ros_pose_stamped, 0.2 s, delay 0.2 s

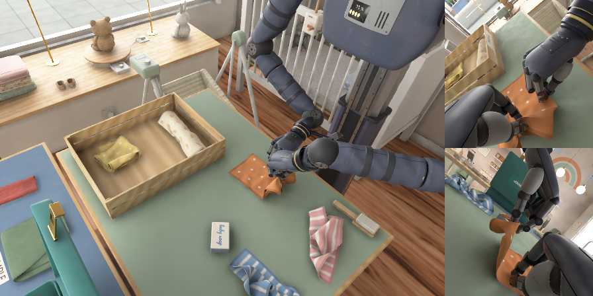R 297 -36 818, 54 5 -84, 84 7 54, 0, tips 14 42 125, 17 51 126, 6 45 66, -10 42 59, -22 41 54. L 344 20 875, -1 5 -100, -4 100 5, 0, tips 16 -49 124, 15 -64 125, 7 -45 63, -10 -43 55, -22 -42 51. Base. Camera 872 329 1604, -46 -51 -72, -76 65 3
right_pose: {position: {x: 0.2969, y: -0.0361, z: 0.8183}, orientation: {x: 0.649, y: 0.706, z: 0.209, w: 0.191}}
right_gripper: {position: 0.0000}
right_thumb: {thumb_x: 0.0141, thumb_y: 0.0417, thumb_z: 0.1247}
right_index: {index_x: 0.0167, index_y: 0.0515, index_z: 0.1257}
right_middle: {middle_x: 0.0061, middle_y: 0.0445, middle_z: 0.0665}
right_ring: {ring_x: -0.0104, ring_y: 0.0418, ring_z: 0.0588}
right_little: {little_x: -0.0215, little_y: 0.0406, little_z: 0.0537}
left_pose: {position: {x: 0.3437, y: 0.0202, z: 0.8753}, orientation: {x: 0.020, y: -1.000, z: -0.024, w: 0.002}}
left_gripper: {position: 0.0000}
left_thumb: {thumb_x: 0.0155, thumb_y: -0.0492, thumb_z: 0.1239}
left_index: {index_x: 0.0151, index_y: -0.0643, index_z: 0.1250}
left_middle: {middle_x: 0.0068, middle_y: -0.0453, middle_z: 0.0633}
left_ring: {ring_x: -0.0104, ring_y: -0.0434, ring_z: 0.0555}
left_little: {little_x: -0.0222, little_y: -0.0420, little_z: 0.0506}
base: {forward: 0.0000, left: 0.0000, turn_left: 0.000}

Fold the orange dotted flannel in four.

right_pose: {position: {x: 0.2977, y: -0.0363, z: 0.8172}, orientation: {x: 0.649, y: 0.706, z: 0.209, w: 0.192}}
right_thumb: {thumb_x: 0.0159, thumb_y: 0.0487, thumb_z: 0.1227}
right_index: {index_x: 0.0181, index_y: 0.0420, index_z: 0.1228}
right_middle: {middle_x: 0.0061, middle_y: 0.0445, middle_z: 0.0664}
right_ring: {ring_x: -0.0106, ring_y: 0.0420, ring_z: 0.0584}
right_little: {little_x: -0.0207, little_y: 0.0406, little_z: 0.0545}
left_pose: {position: {x: 0.3435, y: 0.0159, z: 0.8772}, orientation: {x: 0.020, y: -0.999, z: -0.029, w: -0.001}}
left_gripper: {position: 0.0002}
left_thumb: {thumb_x: 0.0176, thumb_y: -0.0661, thumb_z: 0.1167}
left_index: {index_x: 0.0178, index_y: -0.0464, index_z: 0.1191}
left_middle: {middle_x: 0.0069, middle_y: -0.0446, middle_z: 0.0630}
left_ring: {ring_x: -0.0106, ring_y: -0.0437, ring_z: 0.0553}
left_little: {little_x: -0.0214, little_y: -0.0412, little_z: 0.0513}
base: {forward: -0.0001, left: 0.0000, turn_left: 0.000}
